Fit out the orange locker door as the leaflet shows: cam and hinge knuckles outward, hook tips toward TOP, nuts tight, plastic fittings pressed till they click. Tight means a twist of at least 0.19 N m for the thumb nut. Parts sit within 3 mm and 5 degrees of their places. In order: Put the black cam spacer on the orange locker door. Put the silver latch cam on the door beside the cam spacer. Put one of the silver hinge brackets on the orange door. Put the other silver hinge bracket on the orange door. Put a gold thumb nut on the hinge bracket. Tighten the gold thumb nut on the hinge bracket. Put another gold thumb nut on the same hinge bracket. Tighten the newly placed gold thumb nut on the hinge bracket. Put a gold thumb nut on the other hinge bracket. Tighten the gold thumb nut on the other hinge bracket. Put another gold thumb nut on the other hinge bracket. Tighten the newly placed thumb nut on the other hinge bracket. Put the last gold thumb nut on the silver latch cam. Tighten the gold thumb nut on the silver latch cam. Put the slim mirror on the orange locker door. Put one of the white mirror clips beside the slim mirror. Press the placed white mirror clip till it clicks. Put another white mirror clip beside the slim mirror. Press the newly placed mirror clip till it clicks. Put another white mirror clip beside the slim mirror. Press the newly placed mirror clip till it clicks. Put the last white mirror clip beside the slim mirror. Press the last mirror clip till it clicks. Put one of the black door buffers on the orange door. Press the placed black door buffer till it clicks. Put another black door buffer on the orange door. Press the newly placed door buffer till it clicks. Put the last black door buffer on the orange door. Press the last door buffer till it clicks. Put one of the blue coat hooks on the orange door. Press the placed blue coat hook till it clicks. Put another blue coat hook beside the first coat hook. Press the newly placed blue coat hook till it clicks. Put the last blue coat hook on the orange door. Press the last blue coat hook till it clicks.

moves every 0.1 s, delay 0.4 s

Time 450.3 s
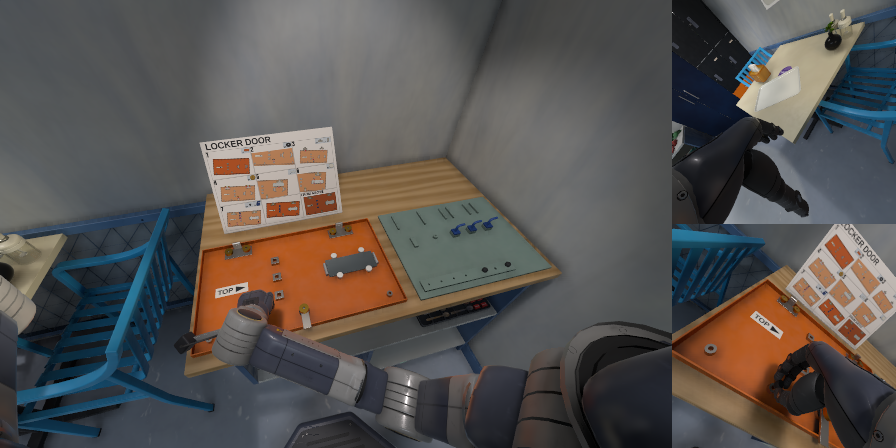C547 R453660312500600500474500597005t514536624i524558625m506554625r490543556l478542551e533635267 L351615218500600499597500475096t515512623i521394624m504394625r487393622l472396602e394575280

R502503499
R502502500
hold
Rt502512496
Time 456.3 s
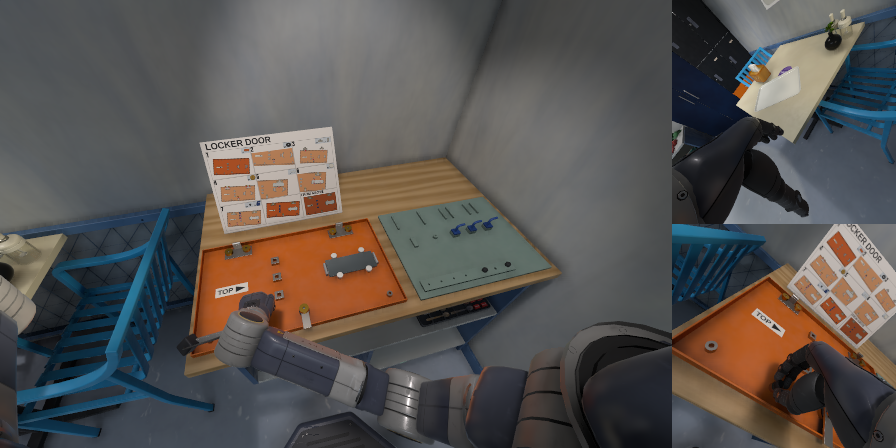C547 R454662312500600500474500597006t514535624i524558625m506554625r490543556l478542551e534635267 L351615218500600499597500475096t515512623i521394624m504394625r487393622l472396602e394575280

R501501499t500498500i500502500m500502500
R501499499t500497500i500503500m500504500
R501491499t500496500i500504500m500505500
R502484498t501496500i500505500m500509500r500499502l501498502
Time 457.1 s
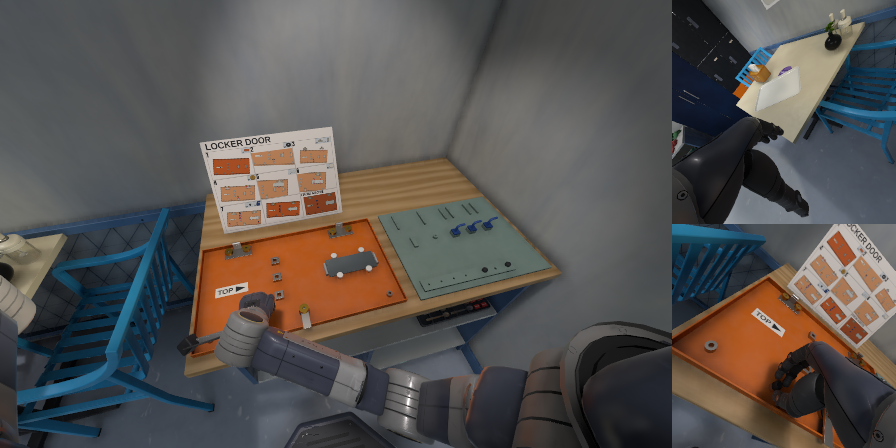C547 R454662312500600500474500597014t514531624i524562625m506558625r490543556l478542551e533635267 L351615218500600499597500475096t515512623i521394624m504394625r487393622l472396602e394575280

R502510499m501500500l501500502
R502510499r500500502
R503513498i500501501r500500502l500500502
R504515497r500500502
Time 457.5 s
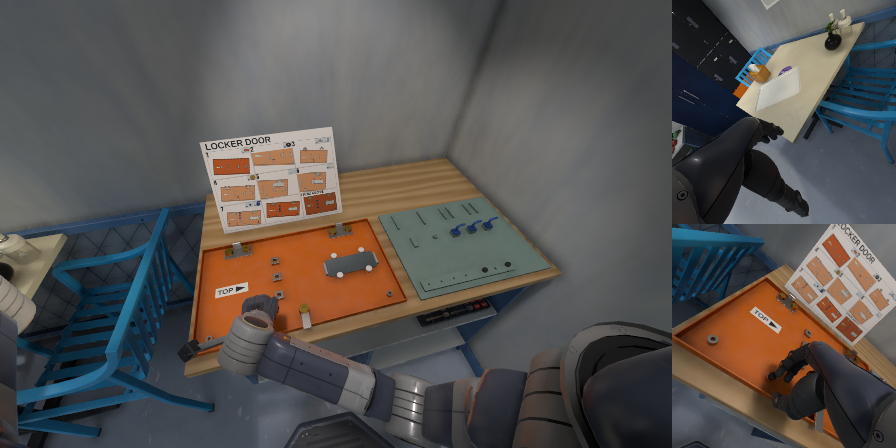C547 R457659308500600500474500597022t515529624i524566625m506565625r490541561l478539556e536636265 L351615218500600499597500475096t515512623i521394624m504394625r487393622l472396602e394575280

Ri500504502r500500502
R504514496
Ri500505502r500499501
hold
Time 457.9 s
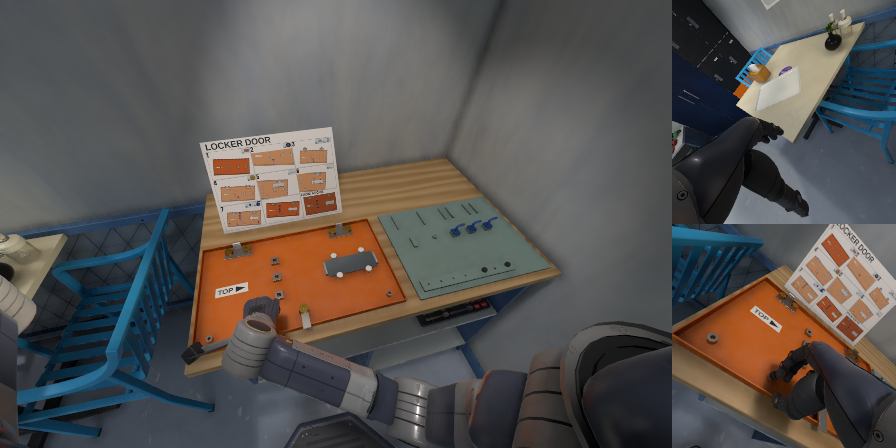C547 R457661309498600502474498597020t515529624i524563624m507565625r490541563l479539558e537637264 L350615218499600500597500475096t515512623i521394624m504394625r487393622l472396602e394575280

R504512496t500499500i500507502m500501500
R503500497i501508503
R504487499
R512477504
R524474507i500498499
R541478510i500496498
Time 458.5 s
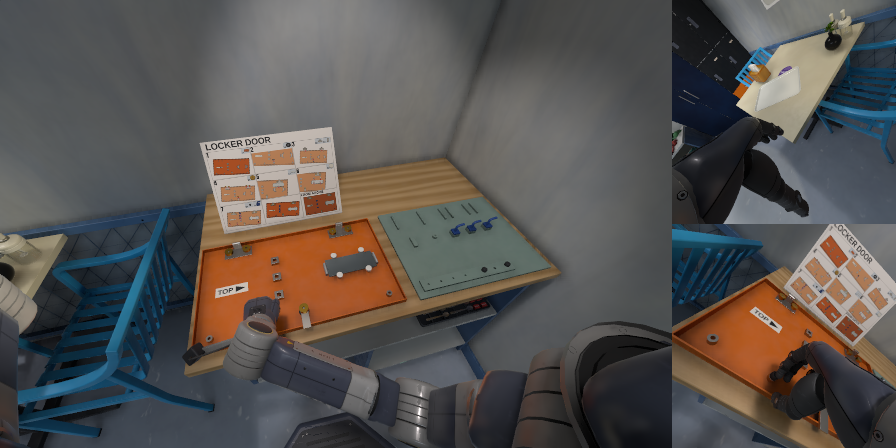C547 R457661309498600502474498597022t515528624i523565625m507566625r490540566l478539559e537637264 L350615219500600500597500475096t515512623i521394624m504394625r487393622l472396602e394576281

R556482514
R564489517
R568495518
R569498519
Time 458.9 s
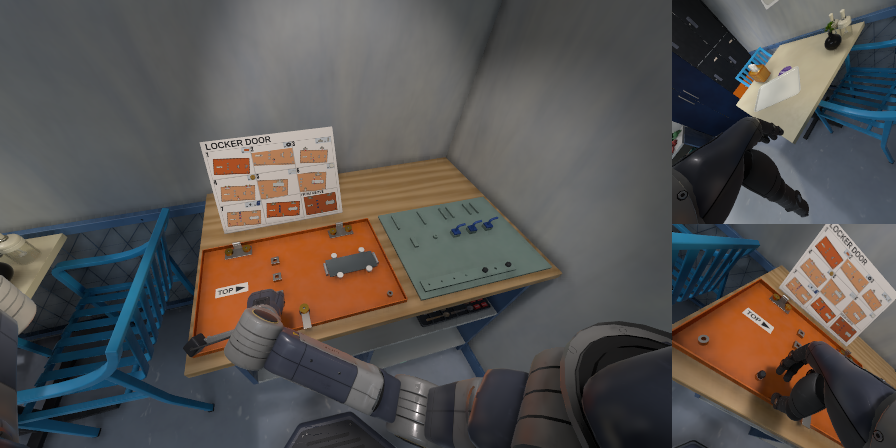C547 R465652311500600500474500597025t515528624i524569626m507566625r490540566l478539559e541637263 L351615218500600499597500475096t515512623i521394624m504394625r487393622l472396602e394575280

R569499519
R569500518
R570500518500501499500
R570500519
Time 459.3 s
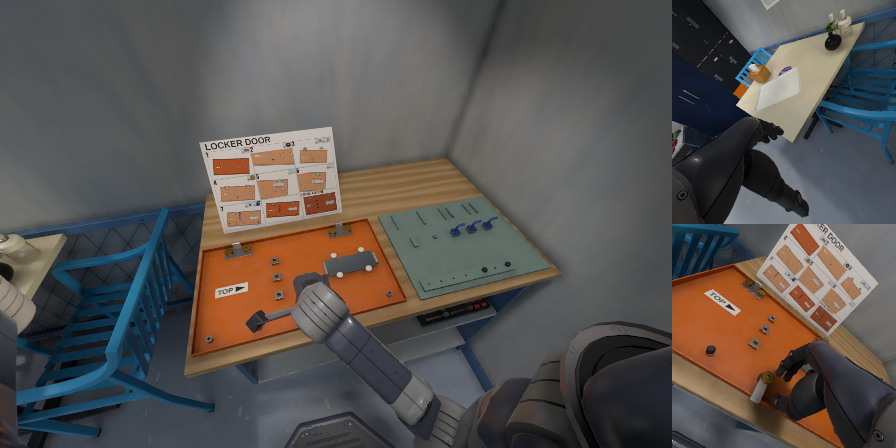C547 R489648317500600500474500597024t515528624i524566625m507566625r490540566l478539559e550639254 L350615218500600499597500475096t515512623i521394624m504394625r487393622l472396602e394575280

R569500519
R569500519
R570500519
R570500519
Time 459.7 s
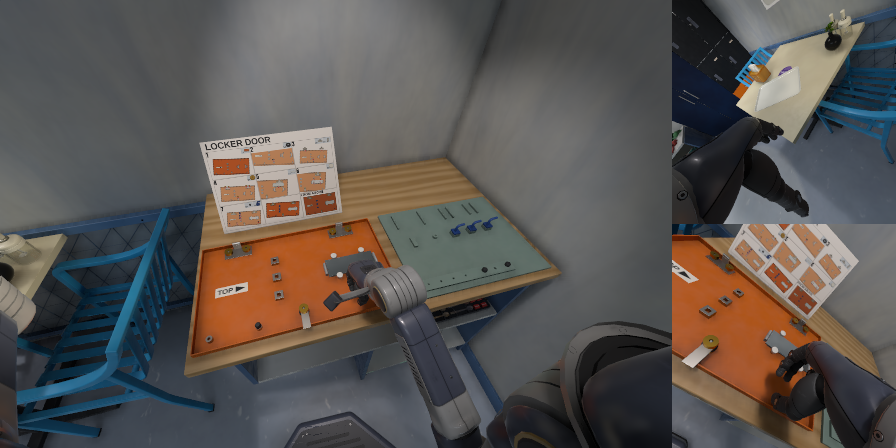C547 R520648326500600500475500597024t515528624i524566625m507566625r490540566l478539559e555639242 L350615218500600500597500475096t515512623i521394624m504394625r487393622l472396602e393575280

R570500518
R569500518
R569500519
R569500519e515486552
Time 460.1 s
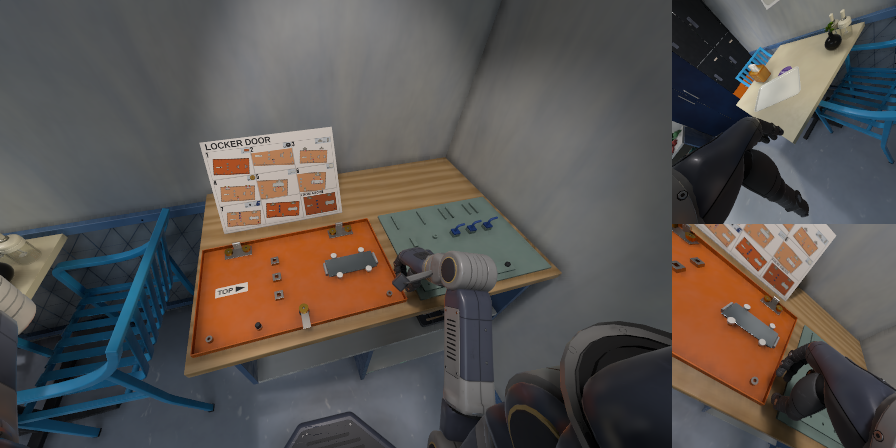C547 R551648335500600500475500597024t515528624i524566625m507566625r490540566l478539559e551639248 L350615218500600499597500475096t515512623i521394624m504394625r487393622l472396602e394575280

R569500518
R567501518
R564503516500501499500
R556509514
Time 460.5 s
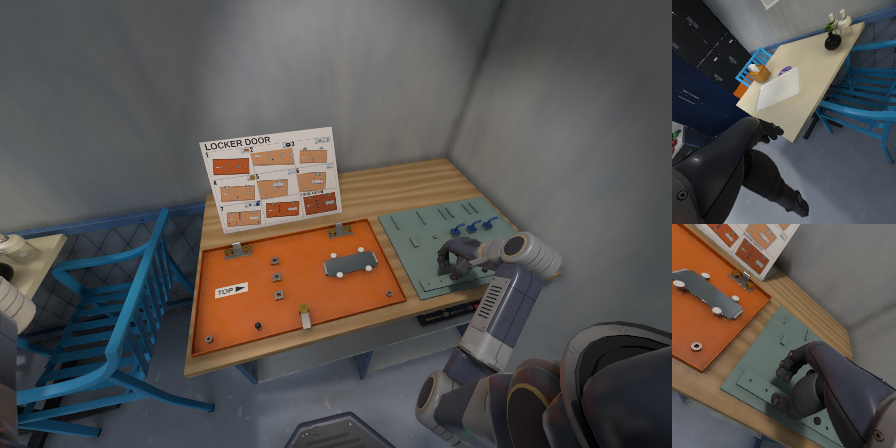C547 R585648344500600500475500597024t515528624i524566625m507566625r490540566l478539559e554635274 L350615218500600499597500475096t515512623i521394624m504394625r487393622l472396602e393575280

R548515513
R540518511
R532519508
R520519505
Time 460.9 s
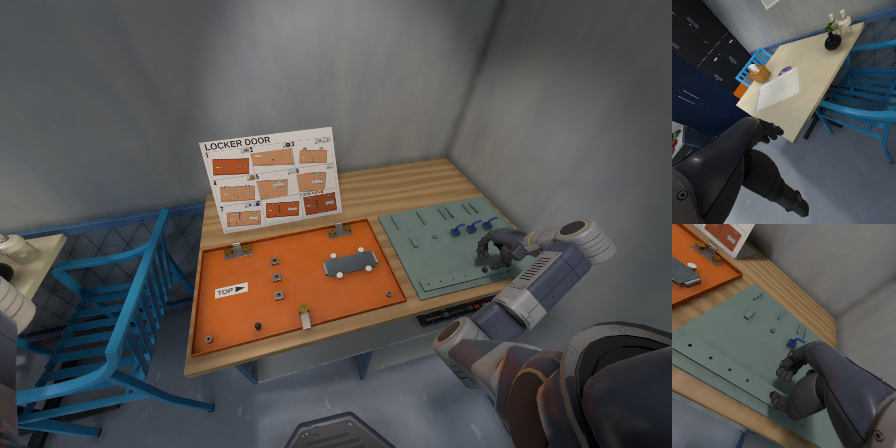C547 R611649351499600500475500597024t515528624i524566625m507566625r490540566l478539559e565628287 L350615218500600499597500475096t515512623i521394624m504394625r487393622l472396602e393575280

R510517503
R504513501
R501508500
R500504499
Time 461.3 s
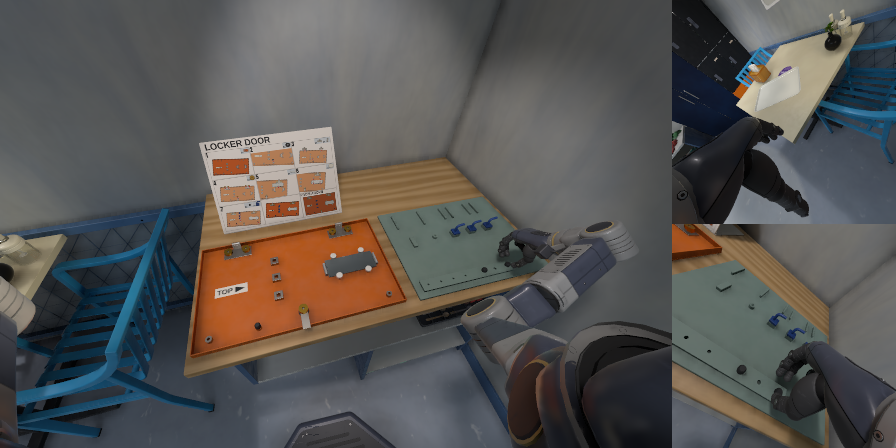C547 R629656356499600500476500597024t515528624i524566625m507566625r490540566l478539559e577621293 L350615218499600499597500475096t515512623i521394624m504394625r487393622l472396602e393575280

hold
hold
hold
hold
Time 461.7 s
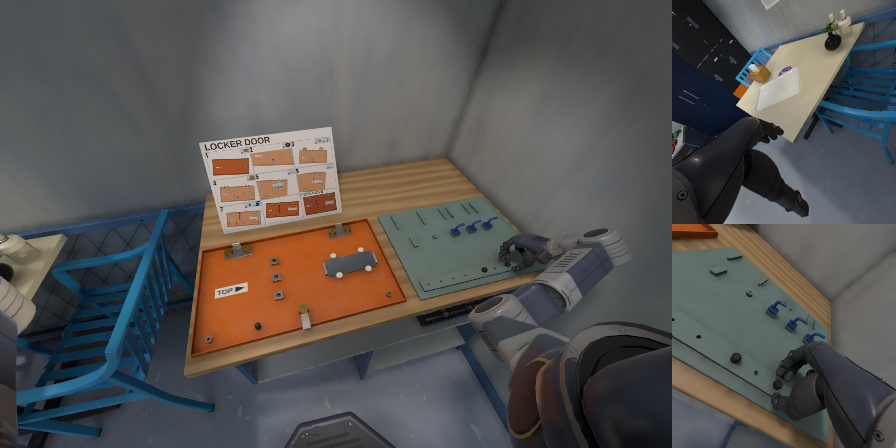C547 R632662357500600500476500597024t515528624i524566625m507566625r490540566l478539559e578620293 L350615218499600499597500475096t515512623i521394624m504394625r487393622l472396602e393575280

R499500499
hold
R499500499
hold
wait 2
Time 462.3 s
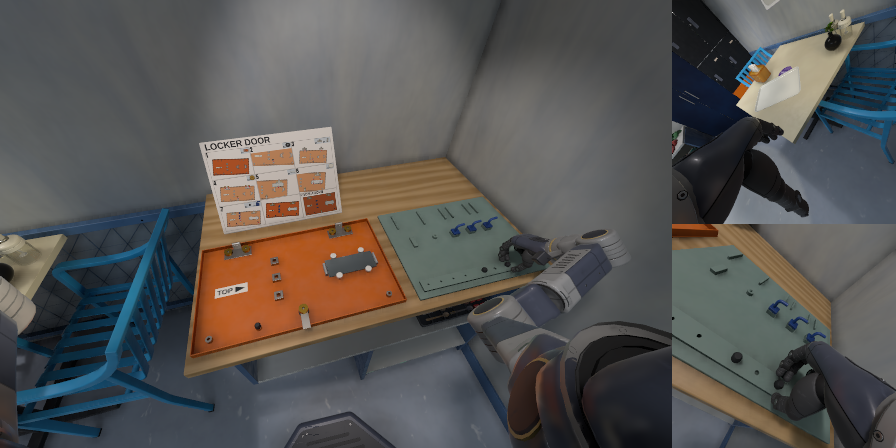C547 R632663357500600500476500597024t515528624i524566625m507566625r490540566l478539559e578620293 L350615218499600499597500475096t515512623i521394624m504394625r487393622l472396602e393575280

R500499499
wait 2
R500500499t500504500i500497500m500496500
Ri500490500
R500501500t500504500i500493500m500495500
Rt500504500i499495500m500495500
R500499499t500504500i499498500m500495500
Rt500504500i500498500
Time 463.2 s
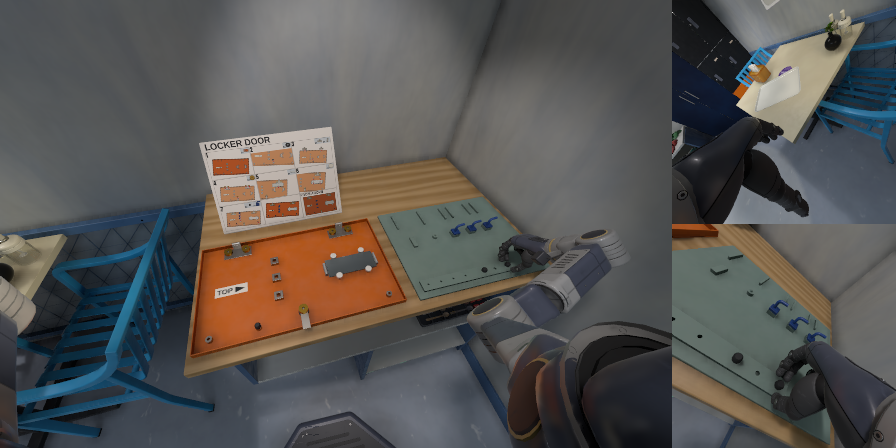C547 R632663357500600500476500597022t515528624i524566625m507565625r490540566l478539559e578620292 L350615218499600499597500475096t515512623i521394624m504394625r487393622l472396602e393575280

Rt500503499m499499499
Rt501508497i499496498m499497498r500500498l501501498
R500499499t501514495i498494498m499494497r500500497
R500494499t501514495i498494497m500493497r500500497l501501497
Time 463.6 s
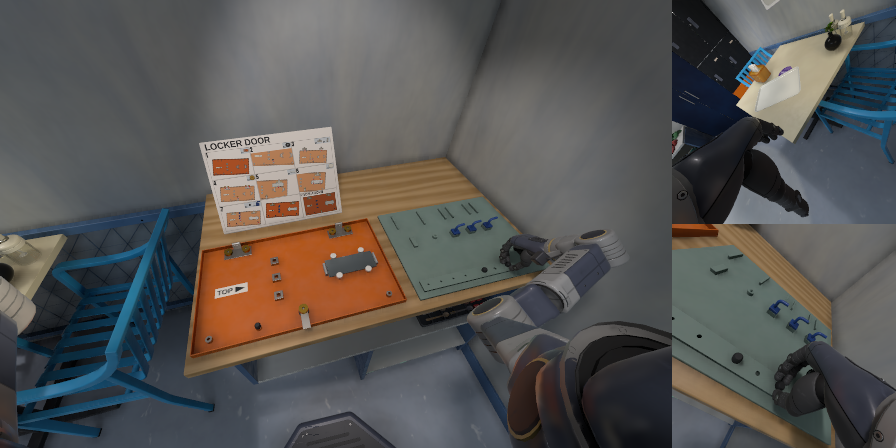C547 R632663357500600500476500597011t515533624i524558625m507559625r490540566l478539559e578620292 L350615218499600499597500475096t515512623i521394624m504394625r487393622l472396602e393575280

R498488499i499493498m500493497r500500497
R489481497r500500497l500500498
R477477493r500500497l500500498
R461474489r500500497l500500498
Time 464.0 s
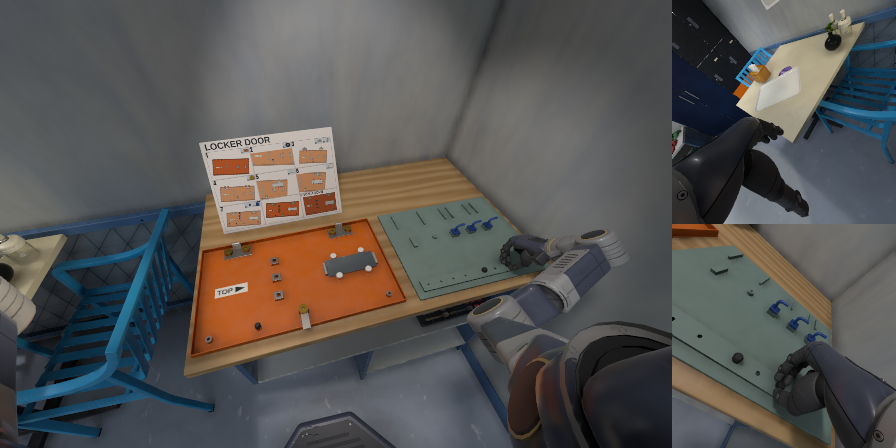C547 R632663357500600500476500597007t515536624i523557625m506558625r490540564l479540557e578620293 L350615218499600499597500475096t515512623i521394624m504394625r487393622l472396602e393575280

R449474486
R439482484500500501500r500501497l500501498
R433491482
R430497481
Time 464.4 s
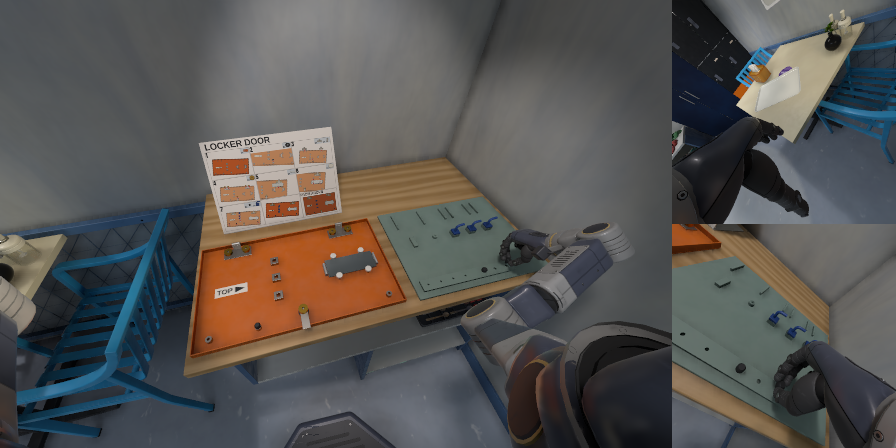C547 R624654355500600500476500597007t515536623i524557625m506558625r490540560l479540555e571624290 L350615218499600499597500475096t515512623i521394624m504394625r487393622l472396602e393575280

R430500481i498493497r500501499l500501498
R430501481
R430501482500499501500
R431500482r500502499
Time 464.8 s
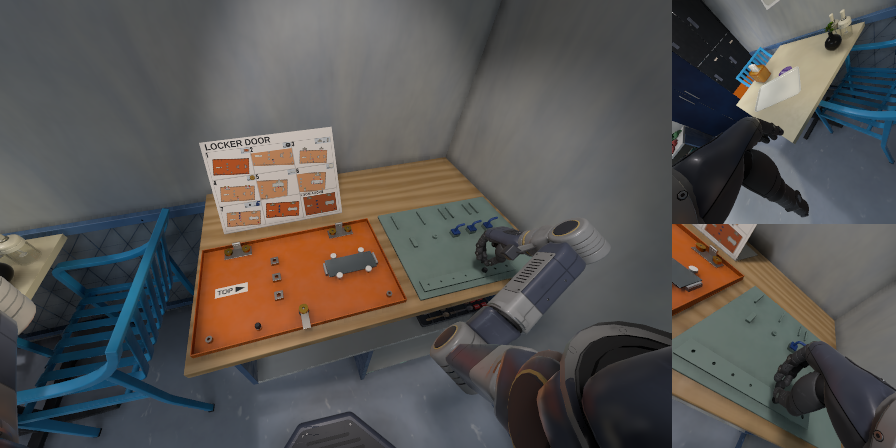C547 R601647349501600500476500597007t515536623i524557625m506558625r490541557l478541552e559632282 L350615218499600499597500475096t515512623i521394624m504394625r487393622l472396602e393575280

R432500481
R432500481
R431500482
R431500482
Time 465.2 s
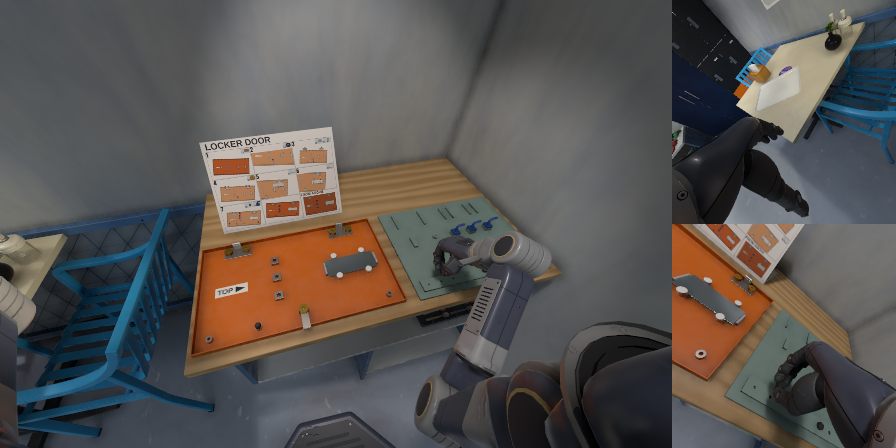C547 R565647341501600500475500597007t515536623i523557625m506558625r490542556l478542551e549639256 L350615218499600499597500475096t515512623i521394624m504394625r487393622l472396602e393575280

R431500482
R432500482
R432500482
R431500482
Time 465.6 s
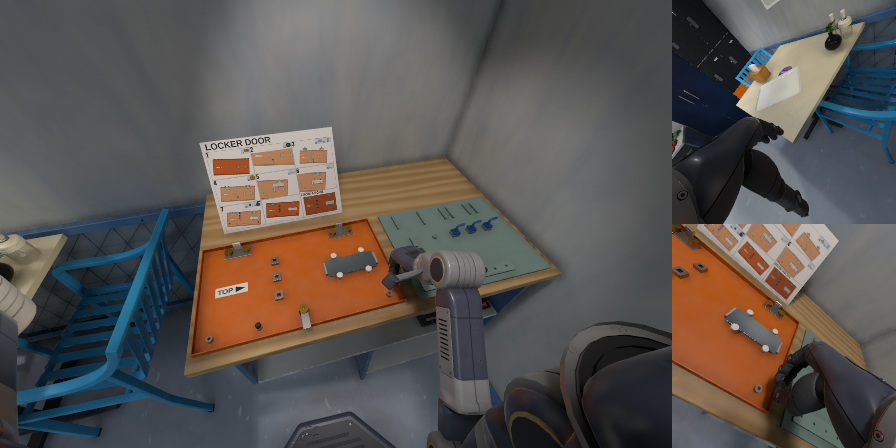C547 R538647334500600500475500597007t515536623i523557625m506558625r490543556l478542550e552639246 L350615218499600499597500475096t515512623i521394624m504394625r487393622l472396602e394575280

R431500481
R432499481
R432499482
R432499482t500512496e460491524
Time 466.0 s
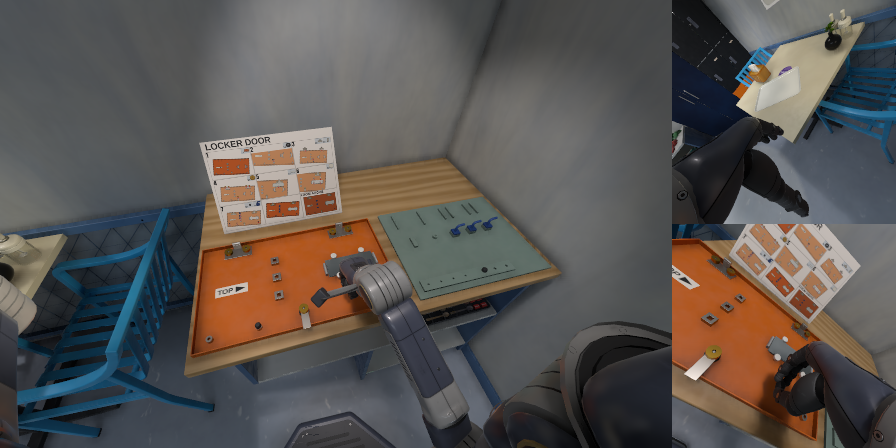C547 R507648326500600500475500597007t515536623i523557625m506558625r490543556l478542550e553639249 L350615218500600499597500475096t515512623i521394624m504394625r487393622l472396602e394575280

R432500481499499501500
R434500481
R438502483
R444507485
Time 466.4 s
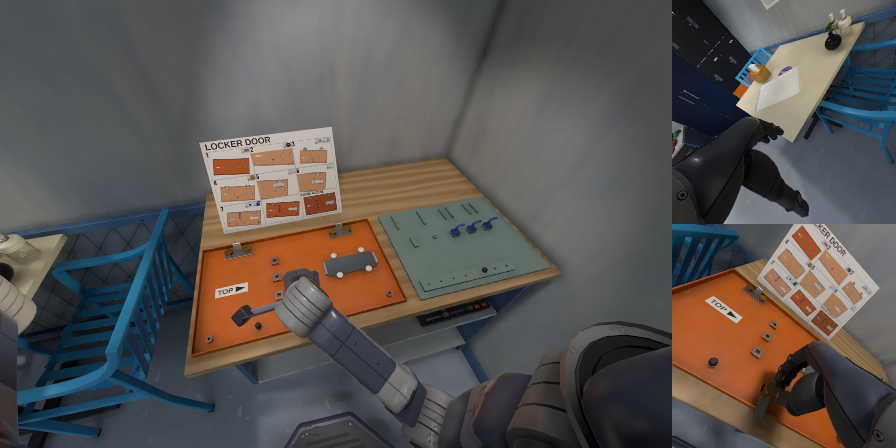C547 R472648317500600500475500597007t515536623i523557625m506558625r490543556l478542550e537637264 L350615218500600499597500475096t515512623i521394624m504394625r487393622l472396602e394575280

R451511487
R460513489
R468515491
R480517495
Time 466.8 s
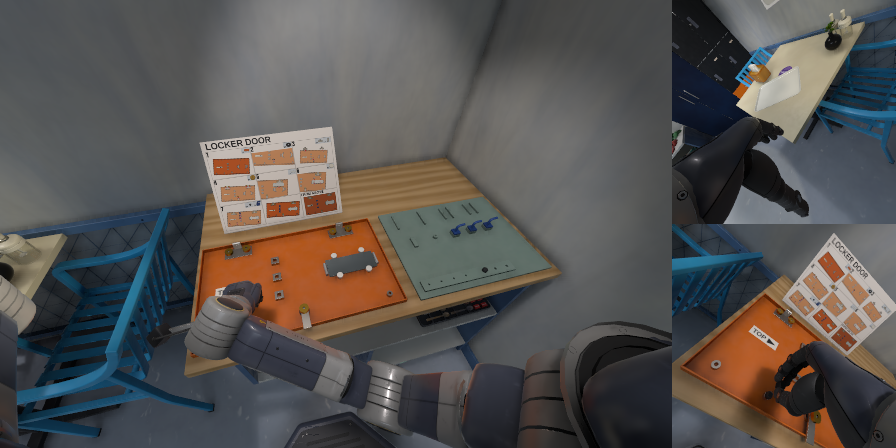C547 R446648310501600500475500597007t514536623i523556625m506558625r490543556l478542550e523631269 L351615218500600499597500475096t515512623i521394624m504394625r487393622l472396602e394575280

R491517497
R498513499
R501509500
hold
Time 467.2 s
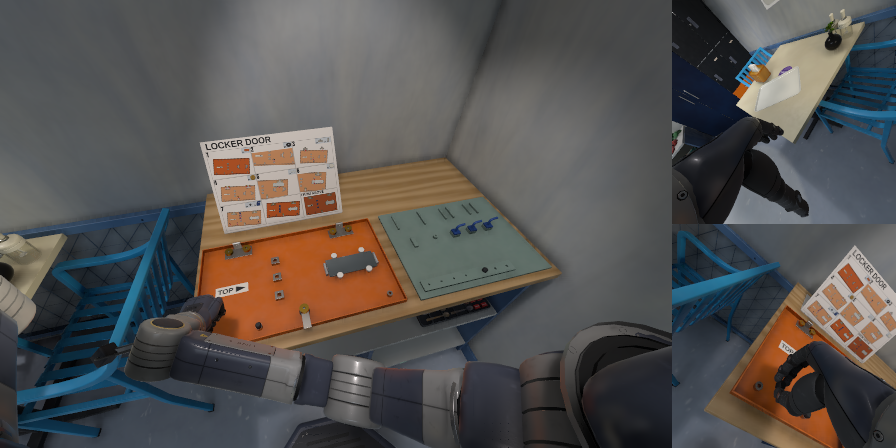C547 R426655304500600500474500597007t514536623i523556625m506558625r490543556l478542550e509623270 L351615218500600499597500475096t515512623i521394624m504394625r487393622l472396602e394575280

hold
hold
hold
hold
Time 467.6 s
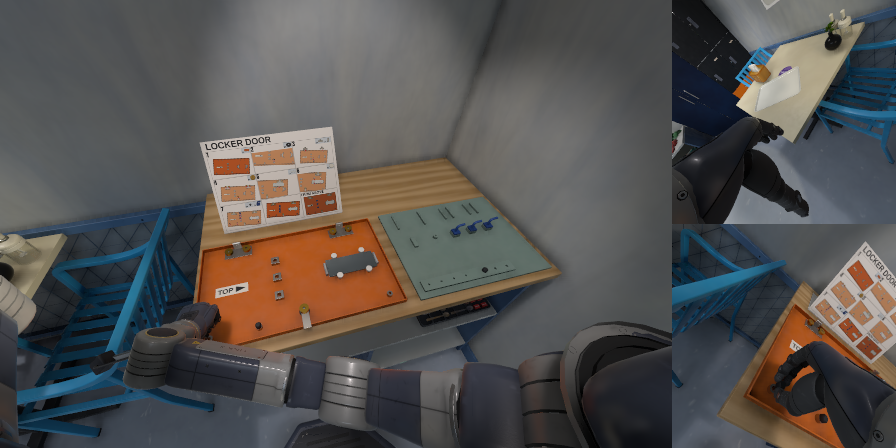C547 R424660304500600500474500597007t514536623i523556625m506558625r490543556l478542550e509623269 L351615218499600499597500475096t515512623i521394624m504394625r487393622l472396602e394575280

R502499500
hold
R502499499
hold
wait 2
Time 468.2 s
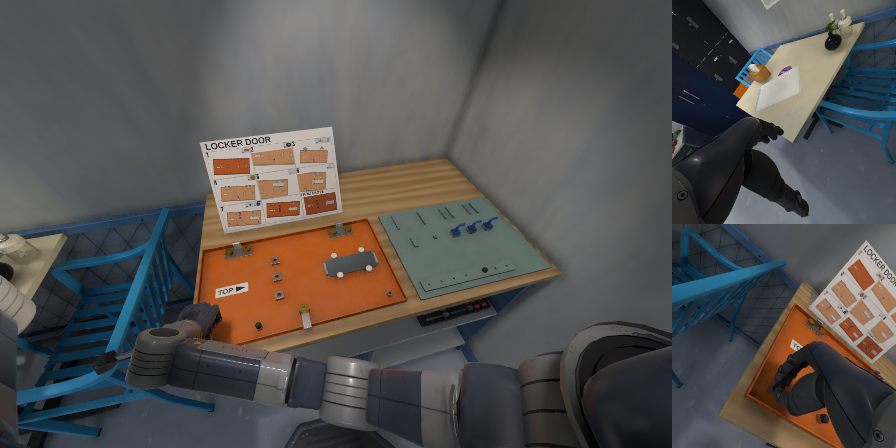C547 R424660304500600500474500597007t514536623i523556625m506558625r490543556l478542550e509623269 L351615218500600499597500475096t515512623i521394624m504394625r487393622l472396602e394575280

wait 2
R501502499501500500500
R501504499
R501504499
R501504499
R501503499
R501502499
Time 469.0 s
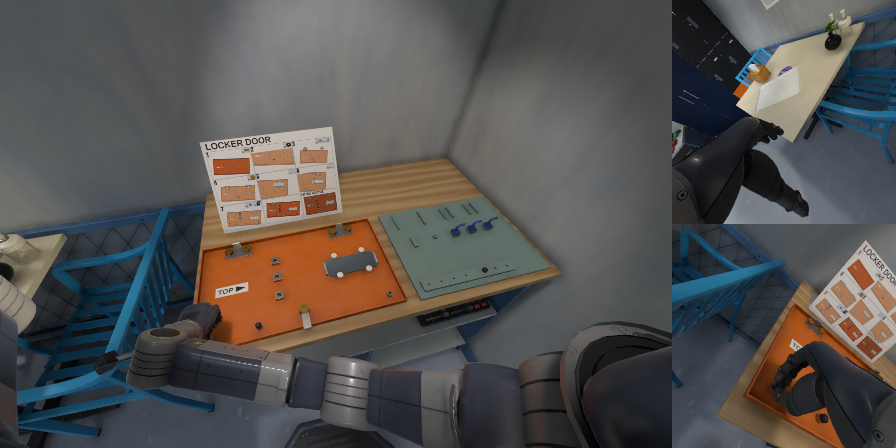C547 R425661304500600500474500597007t514536623i523556625m506558625r490543556l478542550e509623269 L351615218500600499597500475096t515512623i521394624m504394625r487393622l472396602e394575280

hold
hold
hold
R501500500t501506498i500497499m500496498
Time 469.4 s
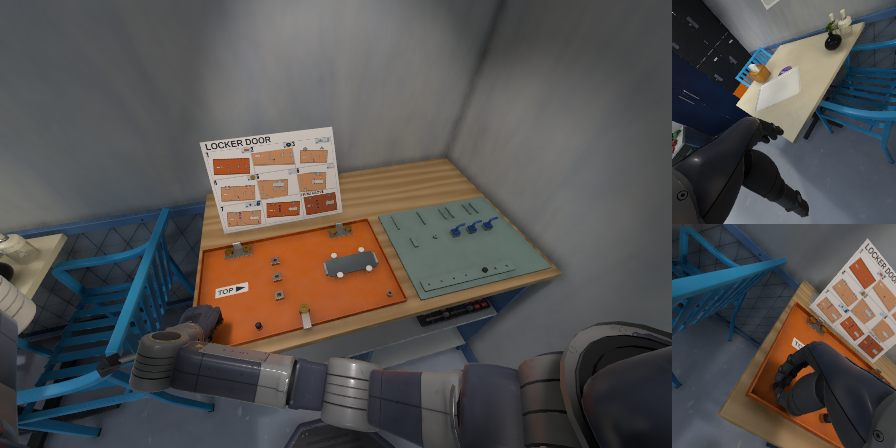C547 R424663304500600500474500597007t514536623i523556625m506558625r490543556l478542550e510623269 L351615218500600499597500475096t515512623i521394624m504394625r487393622l472396602e394575280

R501502500t500499500i500499500m500499500
Rt500499500i500502500m500502500
R501499499t500498500i500503500m500503500
R502490499t500497500i500504500m500504500
R503482498t500497500i500504500m500504500
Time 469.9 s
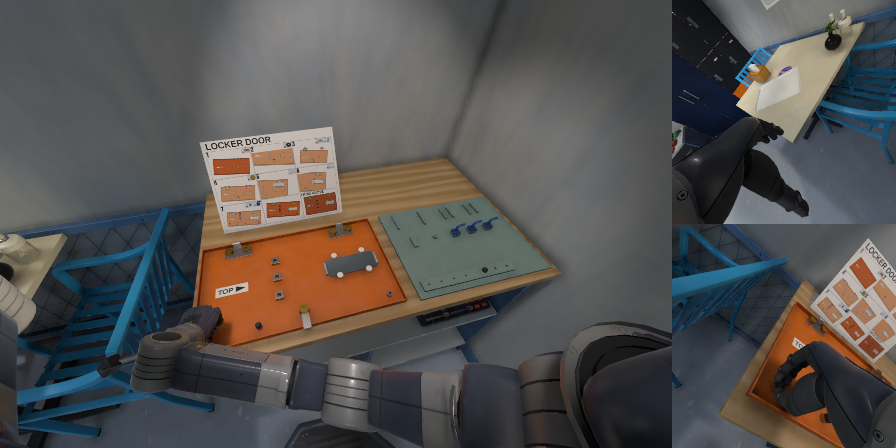C547 R424663304500600500474500597008t514535624i523557625m506558625r490543556l478542550e510623269 L351615218500600499597500475096t515512623i521394624m504394625r487393622l472396602e394575280

R508486492t500497500i500504500m500503500r500498502l500499502
R513496487i500504500m500502500r500499504l500499503
R511504490t501498500r500498507l501498506
R505508496l501499503
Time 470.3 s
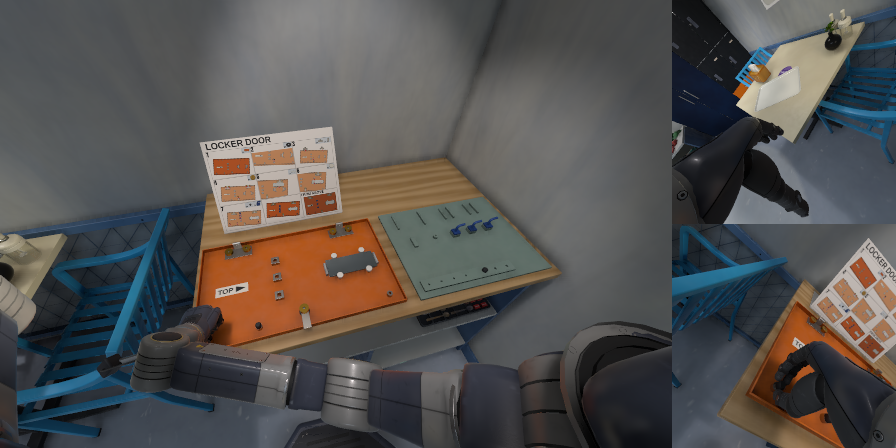C547 R425662304500600500474500597013t514533624i523560625m506561625r490543556l478542550e510623269 L351615218500600499597500475096t515512623i521394624m504394625r487393622l472396602e394575280

R502510499r500500504
R502510499m500501500r500500502l500500502
R504512498i501502501r500500502
R505514497t500499501i501504502
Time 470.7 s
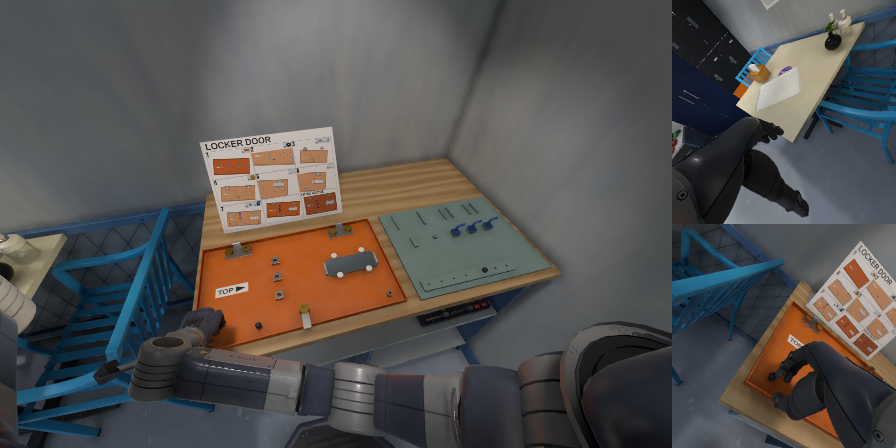C547 R428660301500600500474499597020t514530624i523564625m506565625r490542560l478540554e513626268 L351615218500600499597500475096t515512623i521394624m504394625r487393622l472396602e394575280

R504514497r500499501l500500502
Ri501505502r500499501
Ri501506503
hold
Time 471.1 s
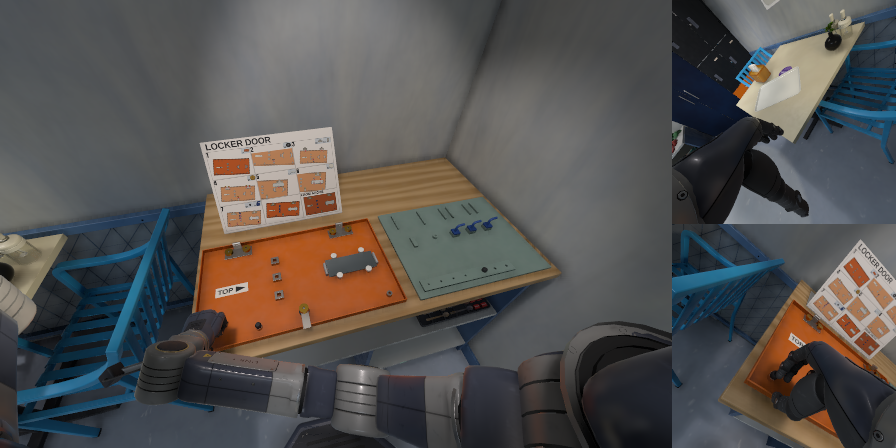C547 R428661301498600502474498597020t515529624i523562624m506565625r490541564l478540557e513627268 L351615218499600500597500475096t515512623i521394624m504394625r487393622l472396602e394575280

Ri501507503
R504511497t500499500i502509503
R502499498i502510503l501499501
R503486500i502510502m500501500
R511477504i501508501 L501499500
R525474507i499498499
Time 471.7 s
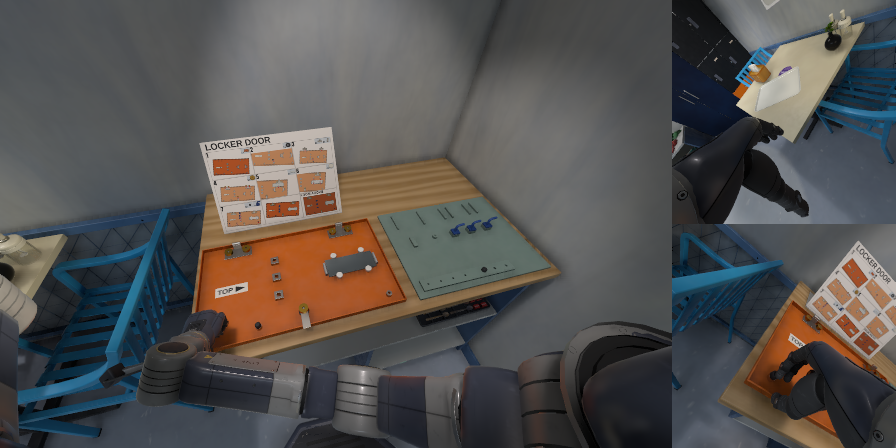C547 R428661301497600502475497597021t515528625i523562625m506566625r490540566l478540559e513627268 L350615219499600500597500475096t515512623i521394624m504394625r487393622l472396602e393575281

R542478511i499495498
R555482514i499495499
R563489517i500497499
R566495518
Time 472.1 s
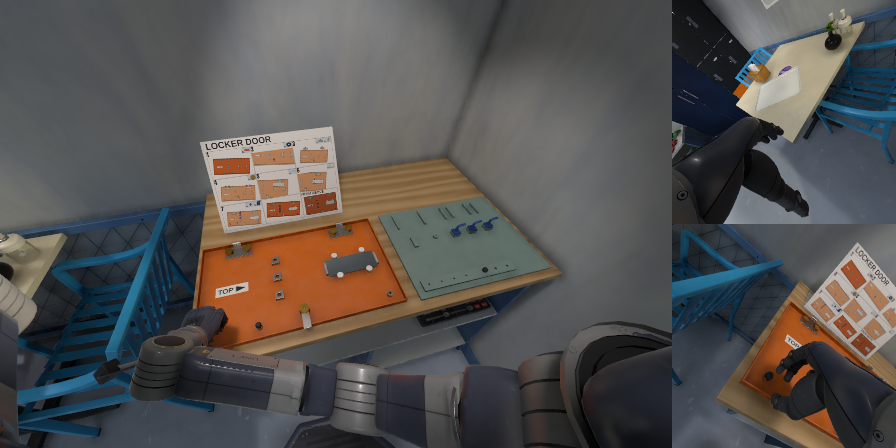C547 R430656301500600501474499597027t515527625i525572627m506566625r490540566l479539560e514626268 L351615218500600499597500475096t515512623i521394624m504394625r487393622l472396602e395575280

R568498518
R568499519
R568500519
R568500518
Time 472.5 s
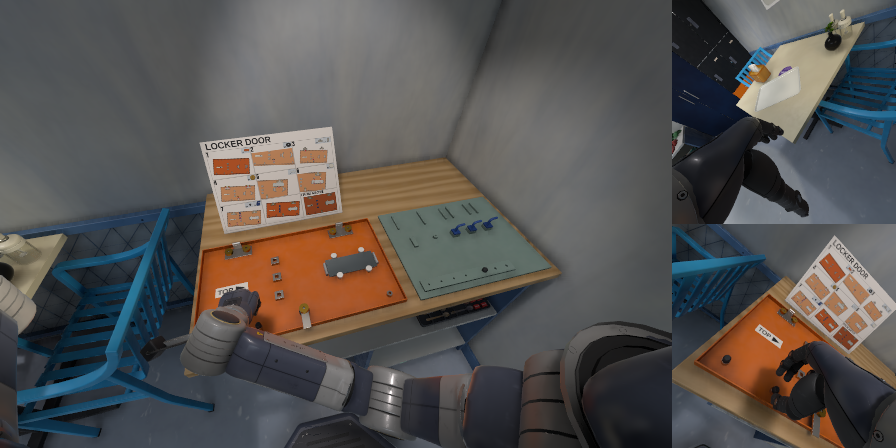C547 R456648309499600500474500597025t515527625i524567625m506567625r490540566l479539560e533636265 L351615218499600499597500475096t515512623i521394624m504394625r487393622l472396602e394575280

R568500518
R568500519
R568500519
R568500518500501499500
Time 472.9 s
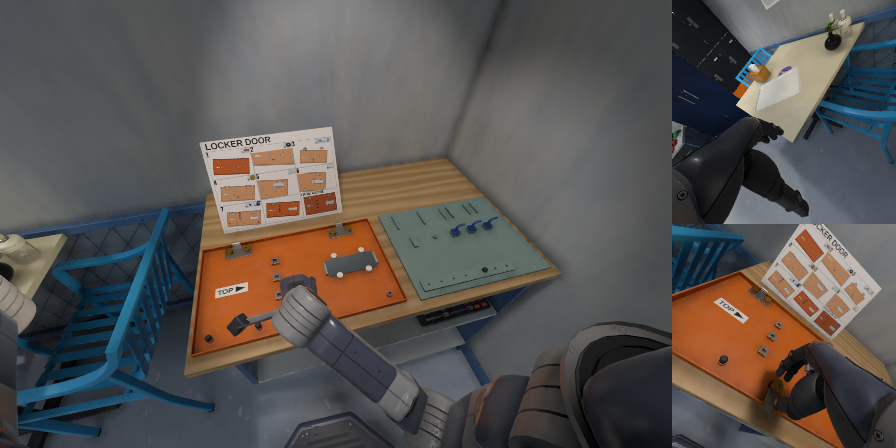C547 R482648316499600500474500597025t515527625i524566625m506567625r490540566l479539560e547639257 L351615218500600500597500475096t515512623i521394624m504394625r487393622l472396602e394575280

R568500518
R568500519
R568500519
R568500518
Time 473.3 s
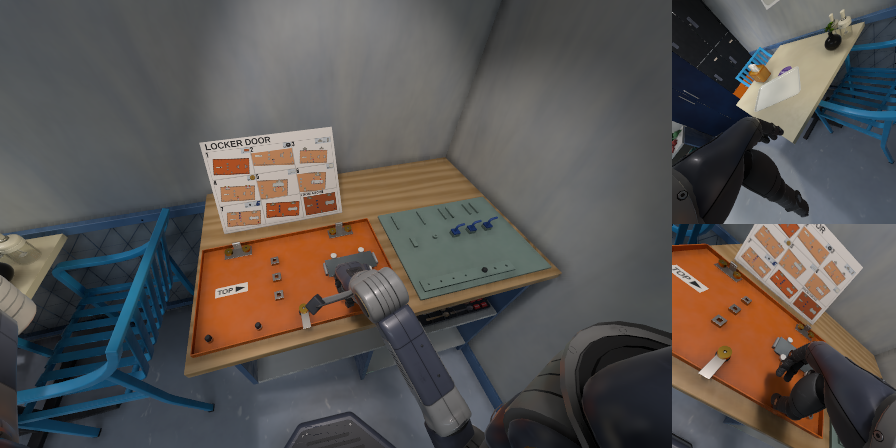C547 R512648325499600500474500597025t515527625i524566625m506567625r490540566l479539560e555639245 L350615218500600500597500475096t515512623i521394624m504394625r487393622l472396602e394575280

R568500518
R568500518
R568500518
R567500518
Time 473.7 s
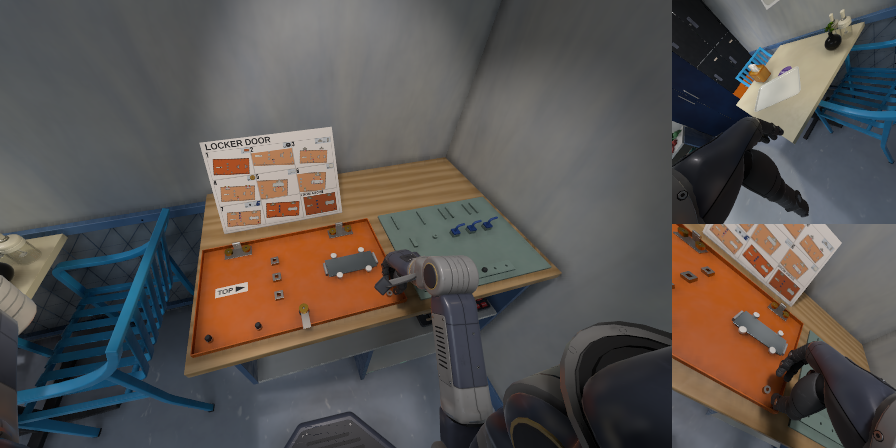C547 R546648334500600500475500597025t515527625i524566625m506567625r490540566l479539560e550639248 L350615218500600499597500475096t515512623i521394624m504394625r487393622l472396602e394575280

R565502518
R561505516
R553511514
R545516512
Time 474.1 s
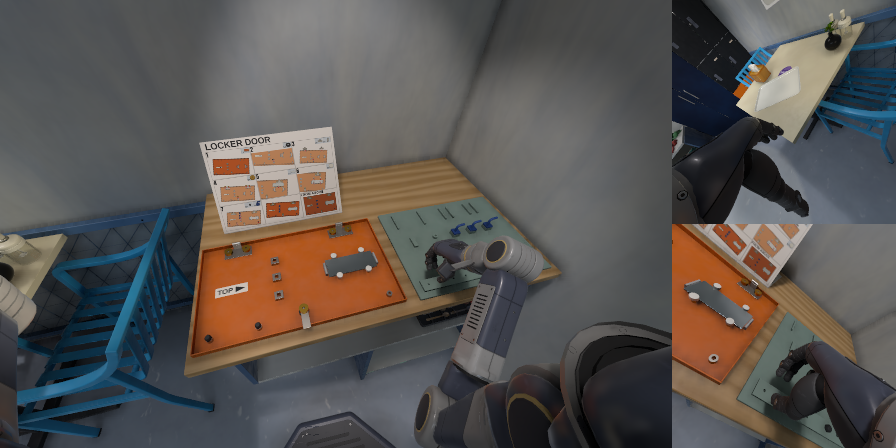C547 R572648341499600500475500597025t515527625i524566625m506567625r490540566l479539560e550638262 L350615218500600499597500475096t515512623i521394624m504394625r487393622l472396602e394575280

R537518509
R529518507
R518517505
R509516502
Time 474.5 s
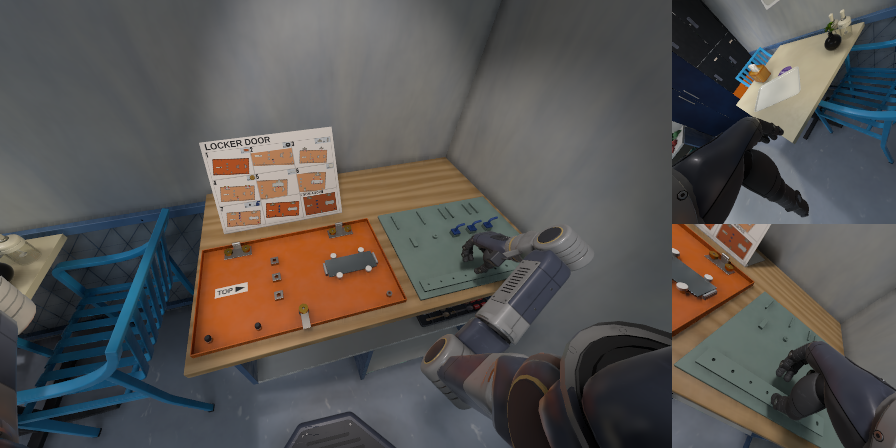C547 R601652349499600500475500597025t515527625i524566625m506567625r490540566l479539560e559632282 L350615218500600499597500475096t515512623i521394624m504394625r487393622l472396602e393575280

R503512500
R501508499
R500504499
hold
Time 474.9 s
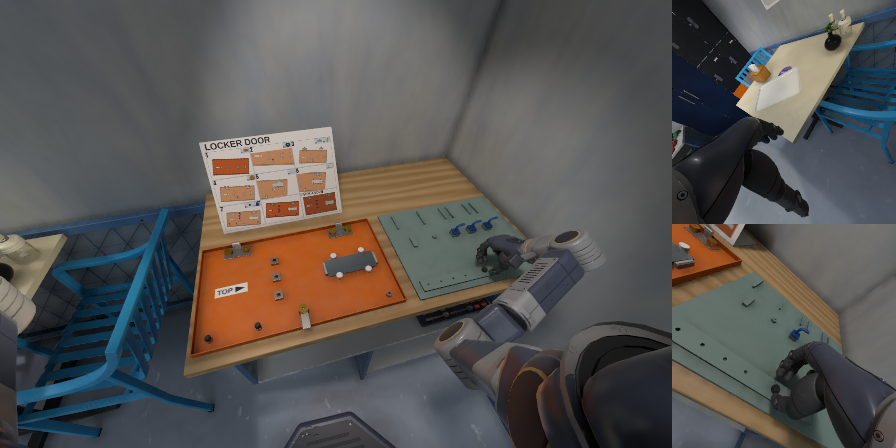C547 R612659352499600500475500597025t515527625i524566625m506567625r490540566l479539560e563630285 L350615218499600499597500475096t515512623i521394624m504394625r487393622l472396602e393575280

hold
hold
hold
hold
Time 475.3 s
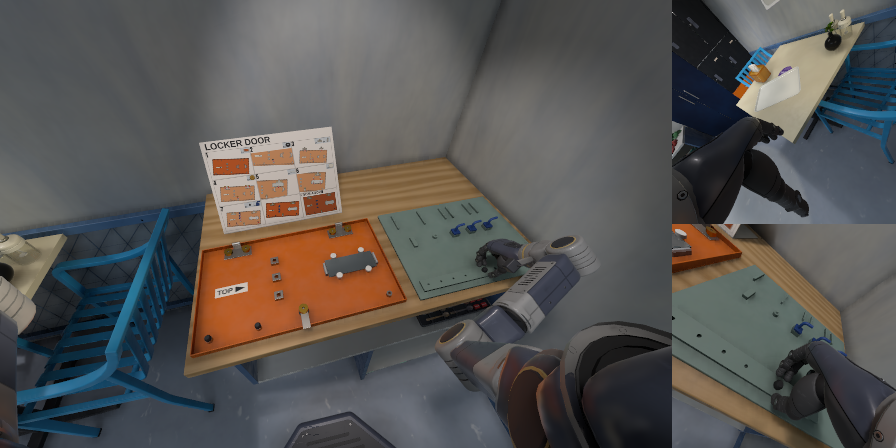C547 R613663353500600500475500597025t515527625i524566625m506567625r490540566l479539560e564630285 L350615218499600499597500475096t515512623i521394624m504394625r487393622l472396602e393575280

R499500499
hold
hold
hold
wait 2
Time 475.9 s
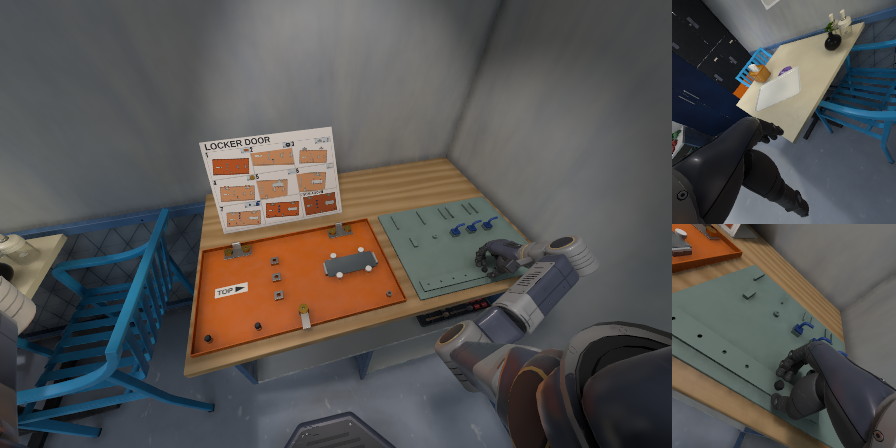C547 R612663353500600500475500597025t515527625i524566625m506567625r490540566l479539560e563630284 L350615218499600499597500475096t515512623i521394624m504394625r487393622l472396602e393575280

hold
R500499499500501500500t500506499i500492500m500492500
Ri500491500m500490500
Rt500505500i500495500m500495500
R501500499t500503500i500497500m500497500
Rt500503500
Rt500504500
Rt501505499i499498499m500498499l500500499
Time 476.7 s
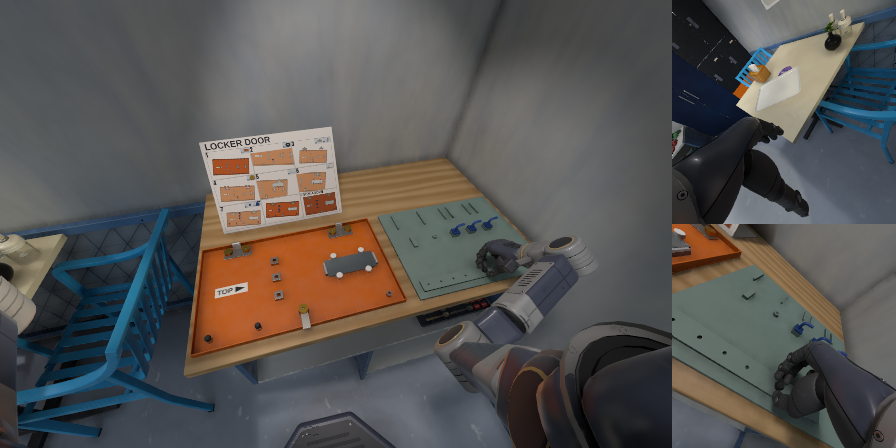C547 R612663353500600500476500597012t515532624i524559625m506559625r490540566l479539560e563630284 L350615218499600499597500475096t515512623i521394624m504394625r487393622l472396602e393575280

Rt501510497i498495498m500495498r500500497l500500498
R500499499t501514495i498493497m499493496l501500497
R500494499r500500497
R498488498t501514495i499491497m499492496r500500497l501501497
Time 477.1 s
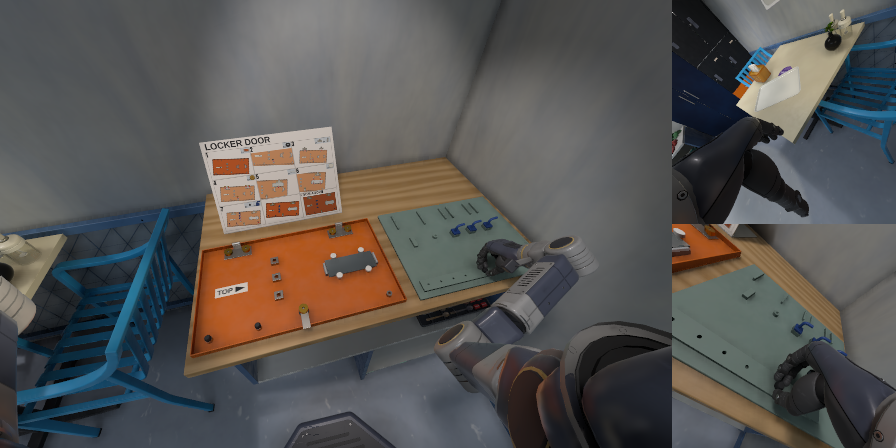C547 R612663353500600500476500597009t515534625i524558625m506558625r490540566l479539560e563630284 L350615218499600499597500475096t515512623i521394624m504394625r487393622l472396602e393575280

R488482496m500493497
R474480493r500500497l500500498e485505494
R458479489m500494498r500500497l500500498
R444481486
